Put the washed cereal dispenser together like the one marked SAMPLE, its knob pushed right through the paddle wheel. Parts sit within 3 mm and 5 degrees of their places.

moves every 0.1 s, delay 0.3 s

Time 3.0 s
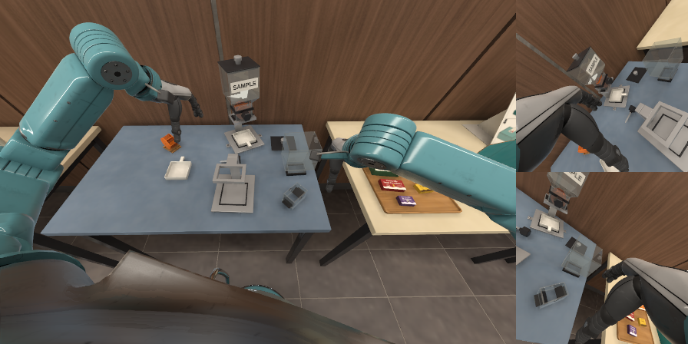C551 R551593325500600500527500596096t515488623i521606624m504606625e609558268 L452574351500600500473500404096t515512623i521394624m504394625e391563296

hold
B500503498
B501512494
B503525489
B504536484
B505546479
B507553475
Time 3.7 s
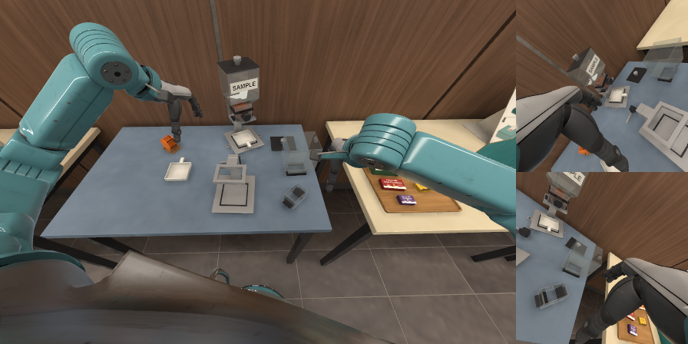C551 R551593325500600500527500596096t515488623i521606624m504606625e609558268 L452573351500600500473500404096t515512623i521394624m504394625e391563296

B508559473
B508562472
B508562471
B507560471
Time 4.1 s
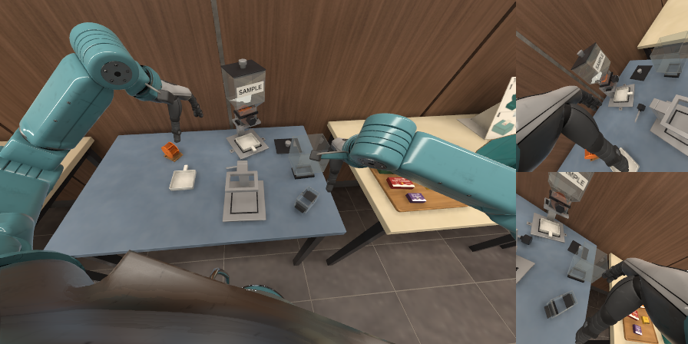C551 R551593325500600500527500596096t515488623i521606624m504606625e611558268 L452574351500600500473500404096t515512623i521394624m504394625e393563294

B507556474
B506550477
B505541481
B504531485
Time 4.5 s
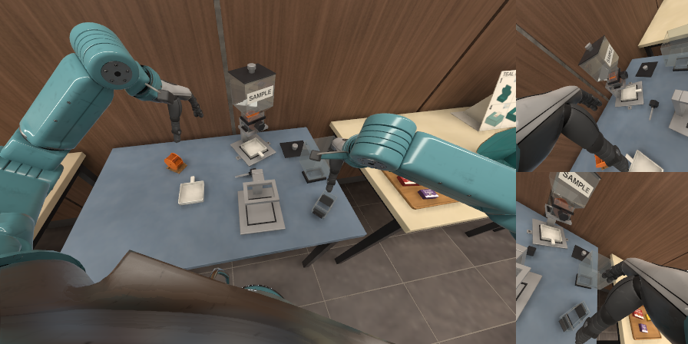C551 R551593325500600500527500596096t515488623i521606624m504606625e612558268 L452574351500600500473500404096t515512623i521394624m504394625e394563294

B502520490
B501508496
hold
hold
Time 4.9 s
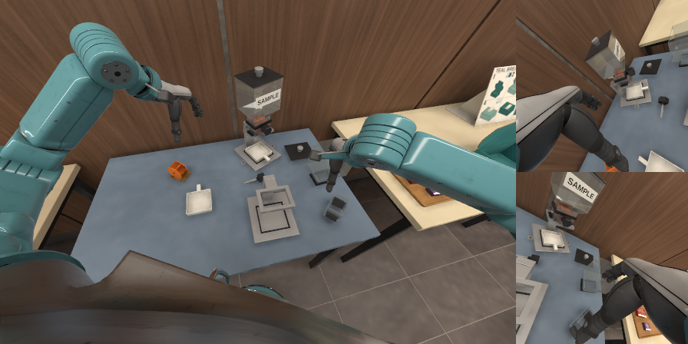C552 R551593325500600500527500596096t515488623i521606624m504606625e609558268 L452574351500600500472500404096t515512623i521394624m504394625e392563296

hold
hold
hold
hold
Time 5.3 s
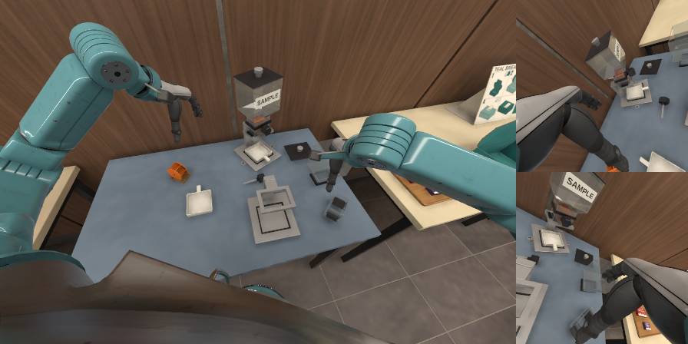C551 R551593325500600500527500596096t515488623i521606624m504606625e609558268 L452574351500600500473500404096t515512623i521394624m504394625e391563296

hold
R500502500e498508500 L500502500
R500509500e495527499 L500509501e500508501
R500518501e491545499 L500518501e500517502
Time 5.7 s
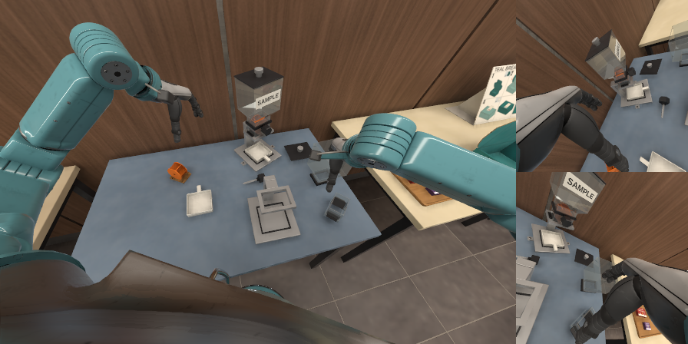C551 R551593325500600500527500596096t515488623i521606624m504606625e609558268 L452574351500600500472500404096t515512623i521394624m504394625e391563296

R500525501e489553499 L500524501e499522501
R500527500e488553499 L500526500e498523501
R500524500e487550499 L500525500e498522501
R500519499e486546501 L500520499e498520503
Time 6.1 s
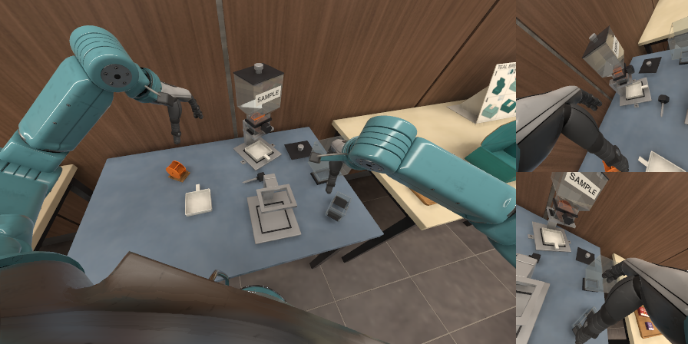C551 R551594324500600500527500596096t515488623i521606624m504606625e607563266 L452575350500600500472500404096t515512623i521394624m504394625e391562295

R500511500e485538503 L500511499e499514504
R500504500e488524501
L499499500
hold
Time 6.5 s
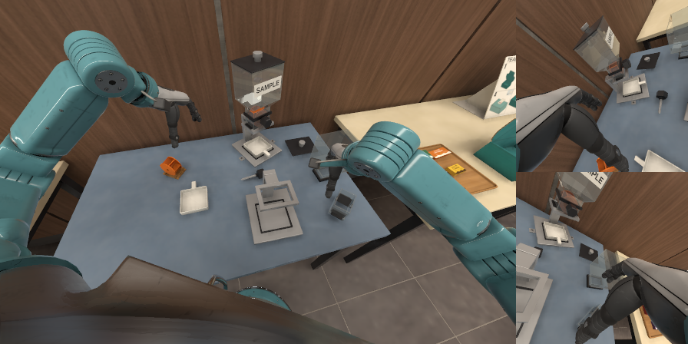C551 R550593321500600500527500596096t515488623i521606624m504606625e599579263 L451574347500600500472500404096t515512623i521394624m504394625e389563293

hold
hold
R505504500500488500500t500502501i500498501m500498500
R510509499500475500500t500507501i500493501m500492500
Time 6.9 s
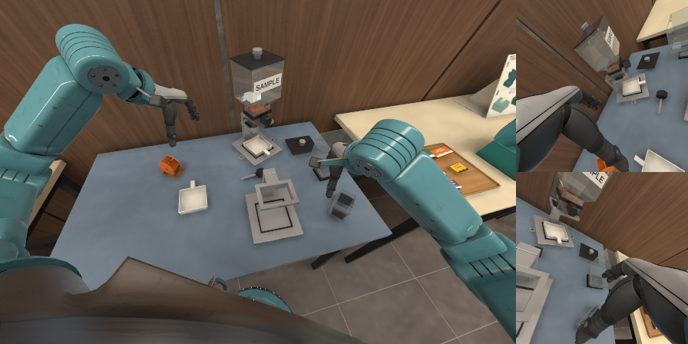C551 R550593321500600500527500596096t515488623i521606624m504606625e597580263 L451573347500600500472500404096t515512623i521394624m504394625e389563293

R517514500500469500500t500511501i500489501m500488500
R522517501500469500500t500507500i500494500m500489500
R528521503500469501500t500505500i500496500m500495500
R533526504500469501500t500504500i500497500
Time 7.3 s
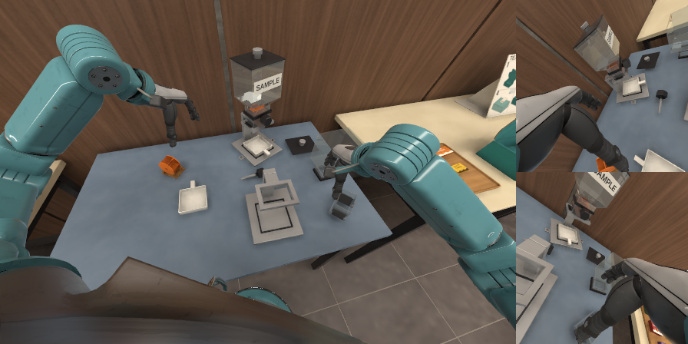C551 R553595321500600500505500600093t515493624i521600626m504601625e603580259 L451574347500600500472500404096t515512623i521394624m504394625e389563293

R535529505500470501500t500514501i500490501m500496500
R533528505500470500500t500503500i500499500m500499500
R527527504500469500500t500498500i500501500
R521526503501470500500 L500500500
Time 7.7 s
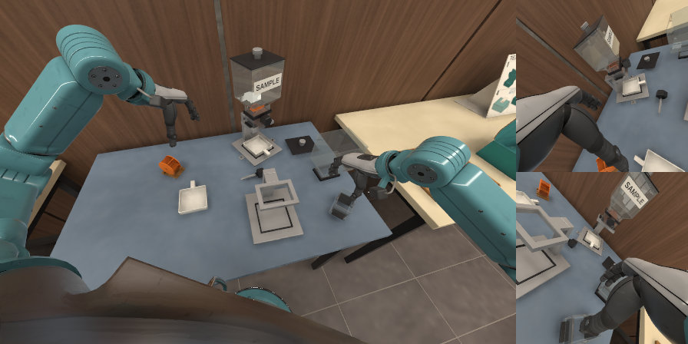C551 R567606322500600499455501590074t515503625i521591626m504593625e616577243 L451573347500600500472500404096t515512623i521394624m504394625e389563293

R514528501501475500500
R508528501500482500500
R503519500500490500500
hold
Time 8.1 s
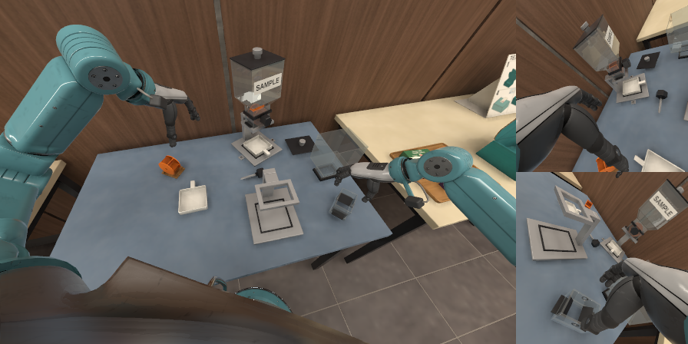C551 R576616323500600500426500567075t515502625i521592626m504592625e618576242 L451573347500600500473500404096t515512623i521394624m504394625e389563293

hold
hold
R501508500t500503500i500497500m500496500
R501517500t500509500i500495500m500497500
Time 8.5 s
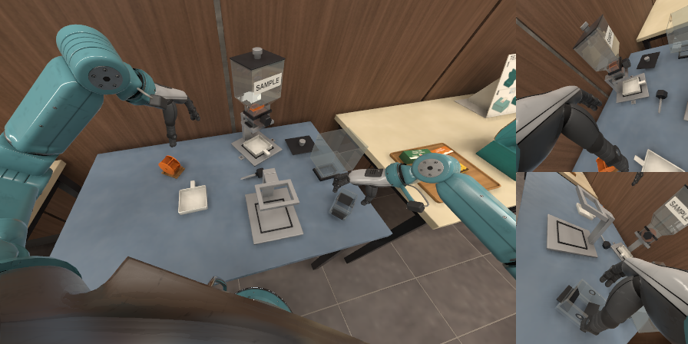C551 R577623323500600500418500557076t515501625i521592626m504592625e616578243 L451573347500600500473500404096t515512623i521394624m504394625e389563293

R501522500t500501500i500500499m500498500
R501521500500500499500t500504500i500498500m500498500
R500519500t500498500i500500499m500499500
R500515500i500499500
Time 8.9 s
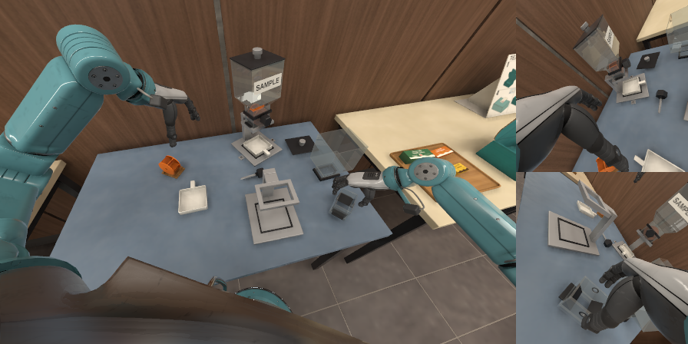C551 R577627323500600500418500557068t515506625i521589626m504590625e615579243 L451573347500600500472500404096t515512623i521394624m504394625e389563293

R500509500
hold
hold
hold
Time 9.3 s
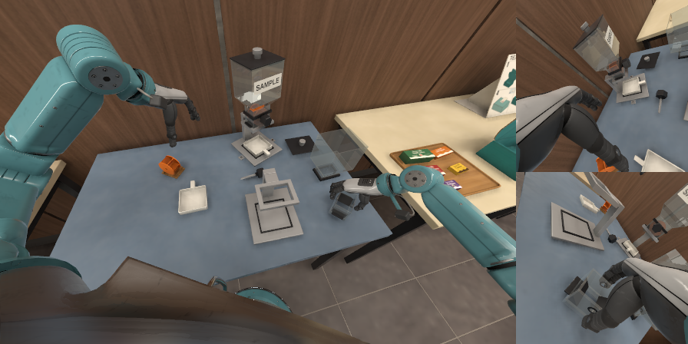C551 R577634323501600500418500557068t515505625i521589625m504589625e613581243 L451574347500600500472500404096t515512623i521394624m504394625e389563293

Rt500504500i500494500m500494500
Rt500510500i500488500m500489500
Rt500511500i500488500m500488500
Rt500510500i500495500m500495500
Rt500504500i500497500
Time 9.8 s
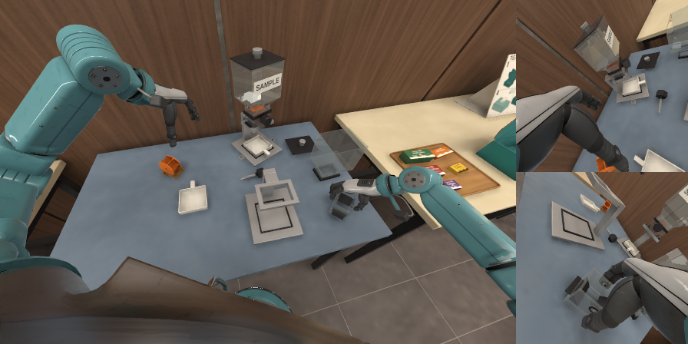C551 R577635323501600500418500557064t515507625i521585625m504586625e613582243 L451574347500600500472500404096t515512623i521394624m504394625e389563293

Rt501520497i500488498m500494498
Rt502534492i499478495m500489497
Rt503538489i499475494m500487496
R500498500t503539488i499472493m500484496
R500495500
R500488500
R500481500t503537490i499474494m501486497
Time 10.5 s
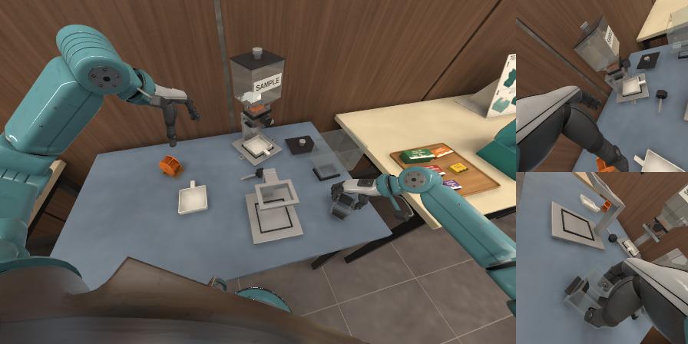C551 R577635323501600500418501557050t515514624i521578625m504579625e613582243 L451574347500600500473500404096t515512623i521394624m504394625e389563293

R500476500t503534492i500477495m501487497
R500474500t502531493i500479496m501488497
R500480500t502528494i500481496m500489497
R500490500t502525495i499483497m500490498
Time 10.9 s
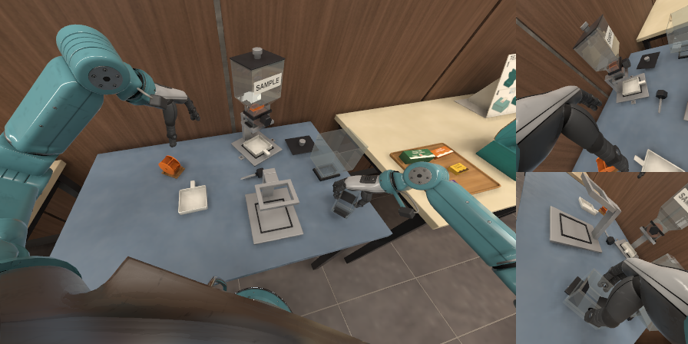C551 R577629323501600500418501557050t515513624i521578625m504578625e614580243 L451574347500600500472500404096t515512623i521394624m504394625e389563293

Rt501524496i499484497m500491498
hold
Rt502526495i499483497m500490498
R498498500500501500500t502531493i499480496m500489497
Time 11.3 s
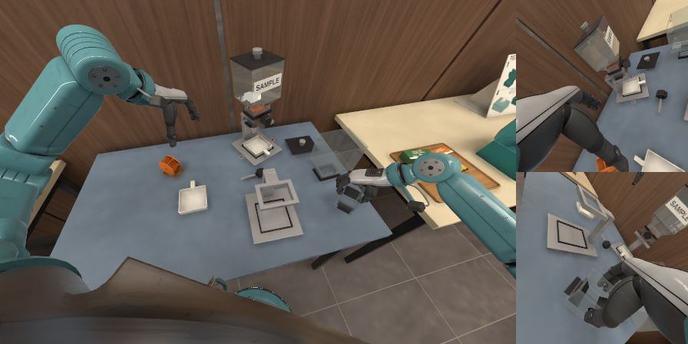C551 R577622323501600500418500557050t515513624i521578625m504578625e616578243 L451574347500600500472500404096t515512623i521394624m504394625e389563293

R486485498500507500500t503534492i499478495m500488497
R473470495500514500500t503536491i500477495m501487497
R466463494500517500500i500476495
R465463493500517501500
R464463494500517501500t503535492i499478495
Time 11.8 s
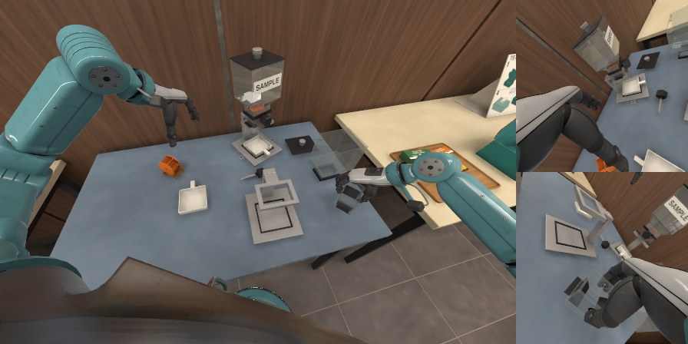C551 R575620323501600500420501560050t515513624i521578625m504578625e616577243 L451574347500600500472500404096t515512623i521394624m504394625e389563293

R464463494500518500500t502533492i499479495m500488497
R462465494499517500500t502531493i499480495m500489497
R461466494499516501500t502530494i499481496m500490498
R459469495500515501500t502529494i499482496
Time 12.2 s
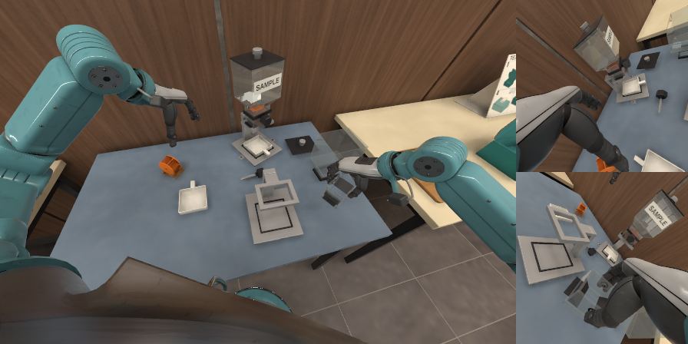C551 R558602320501600500440500580050t515513624i521577626m505578625e614576248 L451574347500600500473500404096t515512623i521394624m504394625e389563293

R457473495500513500500t502528495
R454479496500509500500i499483497
R452486497500507500500
R450494498500507500500m500491498e460494530
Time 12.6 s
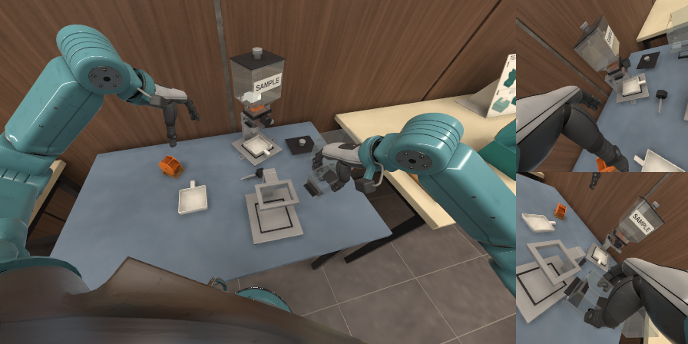C551 R544590318500600500458500591050t515512624i521577625m505578625e607574259 L451574347500600500473500404096t515512623i521394624m504394625e389563293

R452502497500508500500e466487526
R467515497500509500500t503530494i500481496m500490498e482486516
R484525498500508500500t503531493m500489497e497491506
R495520499500505501500i500480496e502497500
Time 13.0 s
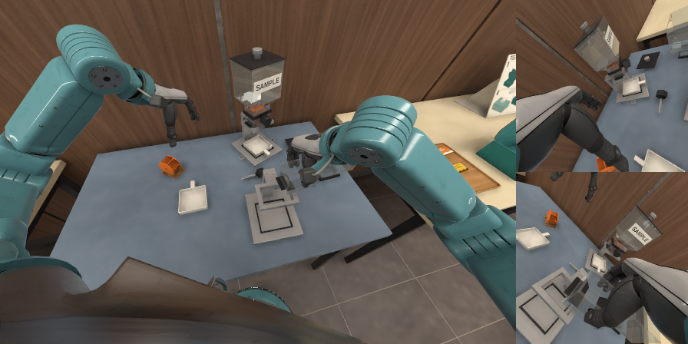C551 R521584316501600500471500596050t515512624i521577625m504578626e588570276 L451573347500600500473500404096t515512623i521394624m504394625e389562293

Rt503532493
hold
hold
R501503500
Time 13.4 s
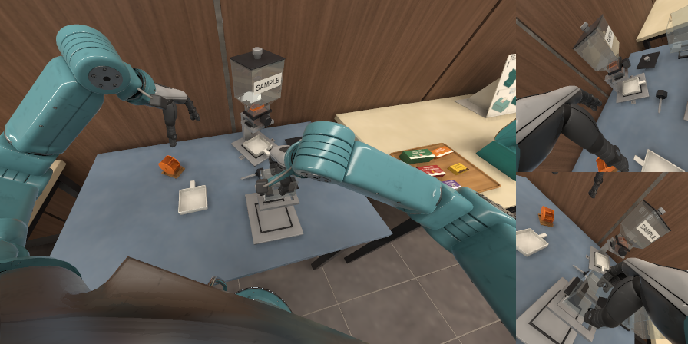C551 R515591316501600500480500598050t515513624i522577626m504578625e587568277 L451574347500600500472500404096t515512623i521394624m504394625e389563293

R501507500500499501500
R500510500t502531493
R500511500
R501512500
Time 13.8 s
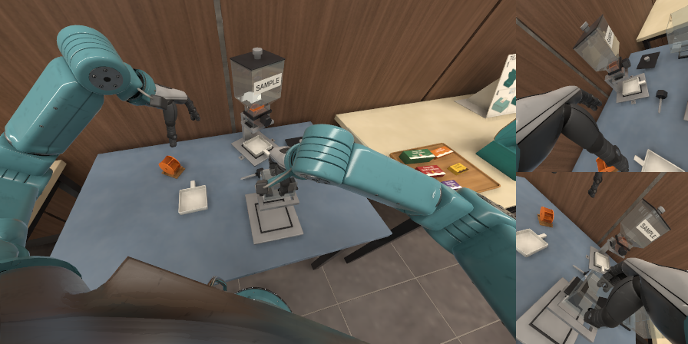C551 R515592316500600500480500598050t516513624i522577626m504578625e587568277 L451574347500600500472500404096t515512623i521394624m504394625e389563293

R500513499
R500511499
R500508499
R500505499
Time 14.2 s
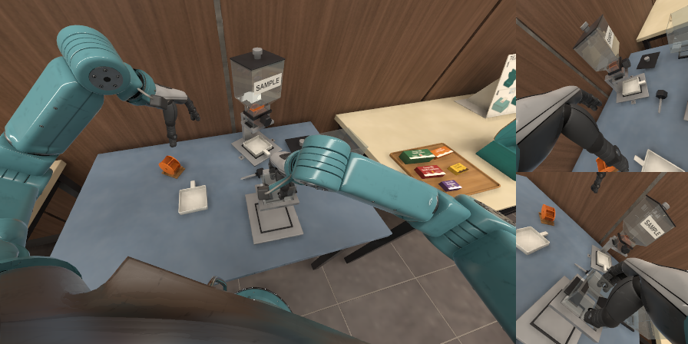C551 R515597316499600500480500598050t515513624i522577626m504578625e588571275 L451574347500600500473500404096t515512623i521394624m504394625e389563293

hold
Rt502530494
hold
hold
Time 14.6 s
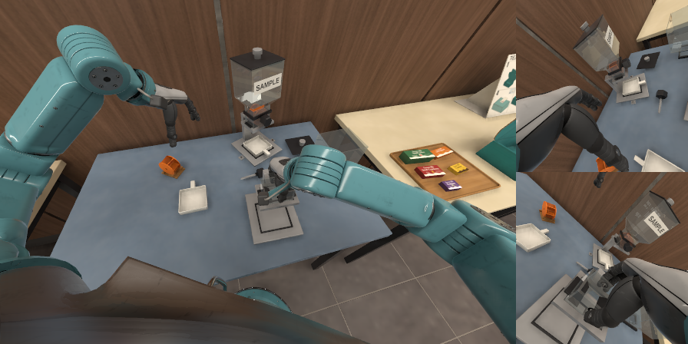C551 R515600316499600500480500598050t516513624i522578626m504578625e588573274 L451574347500600500472500404096t515512623i521394624m504394625e389563293

Rt501515498i499490498m500495499
Rt500501500i500499500m500499500
Rt500499500i500501500m500501500
Rt500498500i500501500m500501500
Rt500498500i500502500m500502500
Rt500498500i500502500m500502500
Rt500494500i500508500m500508500
Ri500508500m500508500
Ri500505500m500505500
Rt500499500
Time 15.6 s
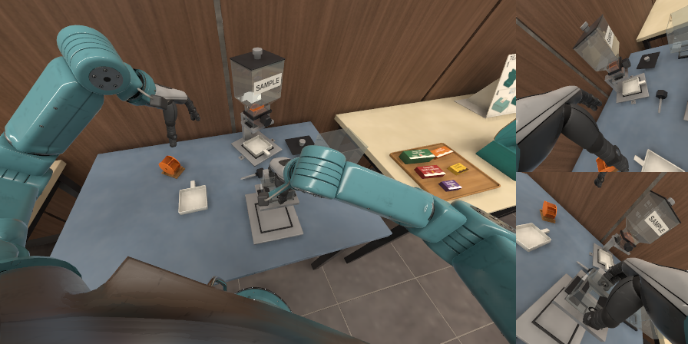C551 R515601315499600500480500598057t516509624i522582626m504582626e589573274 L451574347500600500472500404096t515512623i521394624m504394625e389563293

hold
hold
R500487500 L484515508500501499500t500495501i500505501m500506500
R500475501500501500500 L468529516t500489501i500511501m500511500
R501468501500502500500 L459536519499501498500t500489501i500512501m500512500
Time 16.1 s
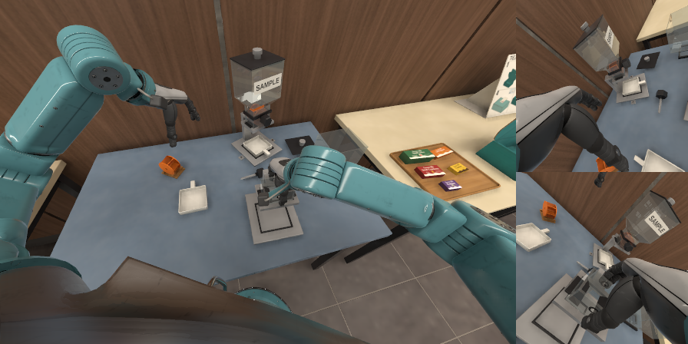C551 R515601315499600500480500598068t516505624i522588626m504588626e589573274 L451574347500600500472500404096t515512623i521394624m504394625e389563293

R507468501500505500500 L460536519499502498500t500487500i500512500m500512500
R520468502500511500500e508474508 L461535519500502498500t500497500i500501500m500501500
R531470504500516499500e520461506 L462535519500501498500t500484500i500510500m500505500
R540476507500516499500e531456499 L462535519500501498500t500496500i500503500m500504500
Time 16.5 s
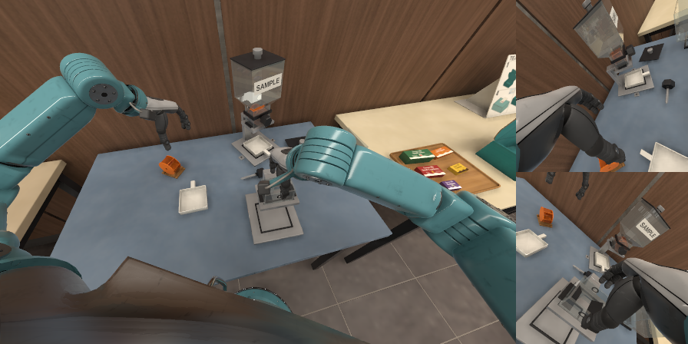C551 R516590316499600500482500598068t516505625i522588626m504588626e588569276 L438585353502600499471500404080t515501624i521406626m504405625e382561284

R544482508500513499500e534464490 L462536519500501499500i500503500
R547486508499511500500e532479484 L463537519500501499500t500495500i500504500m500503500
R547487506499510500500e529489481 L465538518500501499500t500502500i500500499
R547488505500510500500 L474538515499502498500i500499500
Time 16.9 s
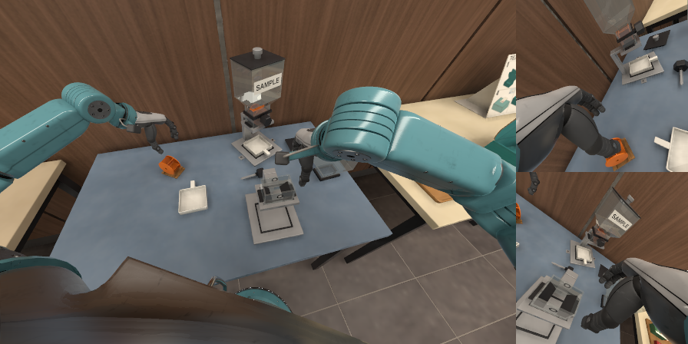C551 R529579318500600500502500600068t516505625i522588626m504588626e595555278 L422600361505600498468500405062t515490625i521414626m504411625e377560276

R547487504500510499500 L484536510499503497500
R547486503500510499500 L493523505i500499500
R544486502500509500500 L498508501500501500500
R528491501500505500500
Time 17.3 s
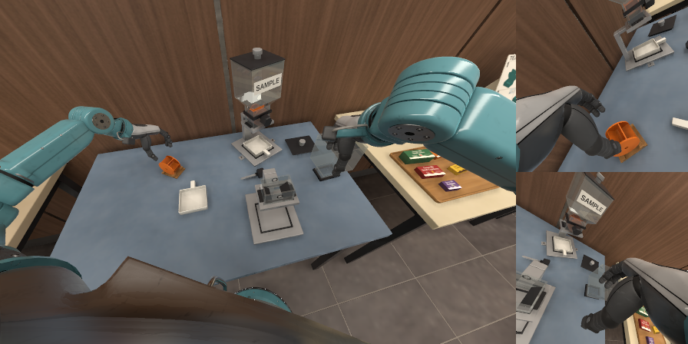C551 R549574320500600500517500598068t516505625i522588626m504588626e608549270 L409616368508600497466500406063t515492625i521414625m504413625e380567277

hold
hold
hold
hold
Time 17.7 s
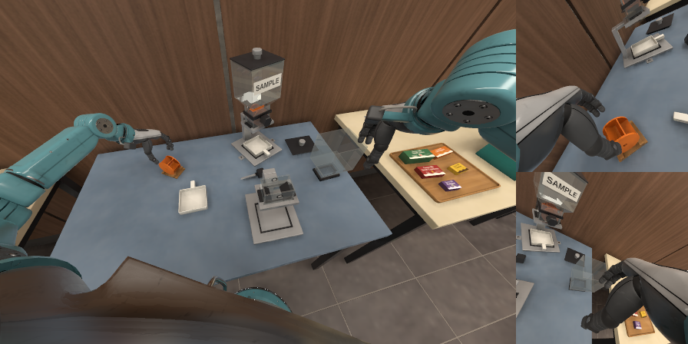C551 R564569321500600500527500596068t516505625i522588626m504588626e616547262 L408620368509599496464500407064t515493625i521414625m504413625e382570278

L501509499502500504500i500501500
L502518499503500508500t500491500i500507500m500503500
L503520499503500507500t500498500i500502500m500502500
L502516500t500493500i500505500m500503500
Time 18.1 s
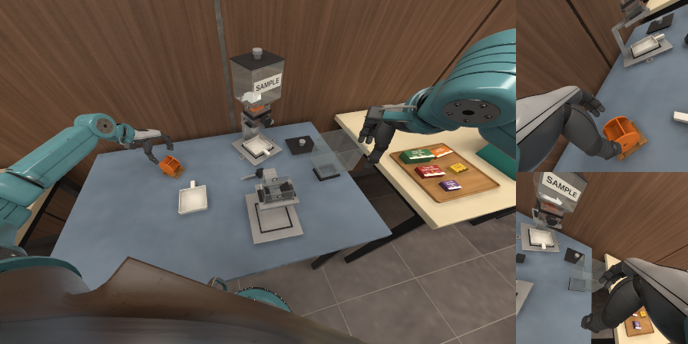C551 R564569321500600500527500596068t516505625i522588626m504588626e616547262 L408621368509600497465500407064t515493625i521414625m504413625e382570278

L501511499t500501500i500499500
hold
hold
hold
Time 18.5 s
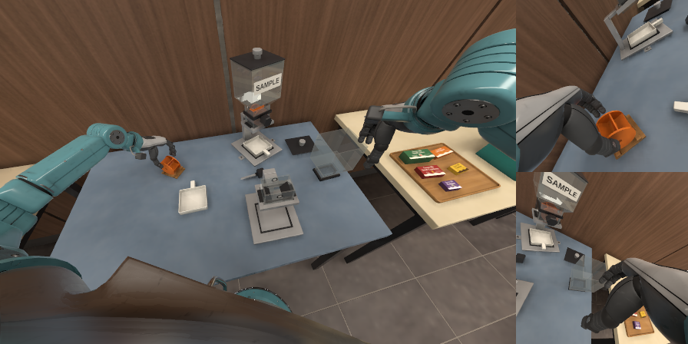C551 R563569321500600500527500596068t516505625i522588626m504588626e616547262 L409628368501600500464500407054t515487625i521419625m504416625e383573277

Lt500498500i500503500m500503500
Lt500492500i500509500m500508500
Lt500489500i500512500m500512500
Lt500489500i500511500m500512500
Lt500497499i500502499m500501499
Lt501482496i500509498m500503498
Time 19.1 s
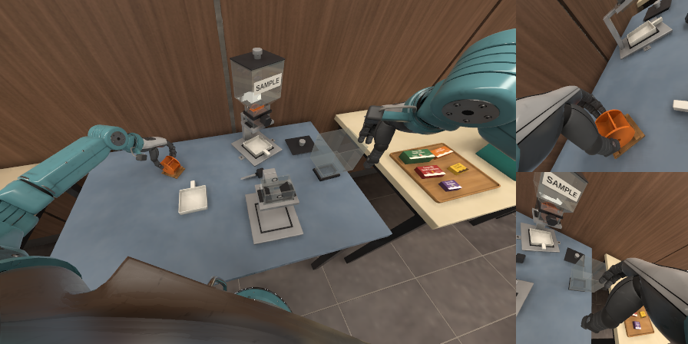C551 R563569321500600500527500596068t516505625i522588626m504588626e616547262 L409629368501600500464500407047t515484625i521423625m504422625e383573276

Lt503468490i499518495m500507497
Lt503463487i499523493m500512496
L500499500i499524493
L500496500t504464487i499527492m500515496
